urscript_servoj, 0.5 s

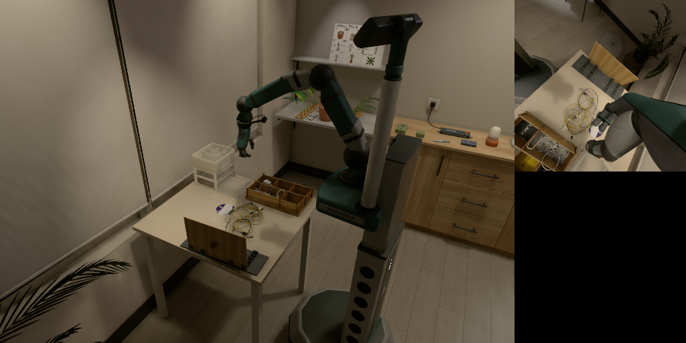R joints -11 24 97 55 -80, 547 65 406, 6 -59 -80, 3 81 -59, 26, tips 15 26 124, 23 67 125, 7 67 125. Torso joints 757. Base. Camera -329 1239 1151, 50 -70 -51, -82 -58 0
servoj([-0.1951, 0.4260, 1.6905, 0.9616, -1.3879])
rq_move(187)
set_thumb([0.015, 0.026, 0.124])
set_index([0.023, 0.067, 0.125])
set_middle([0.007, 0.067, 0.125])
set_torso([0.757])
set_base([0.000, 0.000, 0.0000])

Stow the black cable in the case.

servoj([-0.1564, 0.7115, 1.6645, 0.6744, -0.6746])
set_thumb([0.015, 0.027, 0.124])
set_middle([0.007, 0.068, 0.125])
set_base([0.000, 0.000, -0.0003])
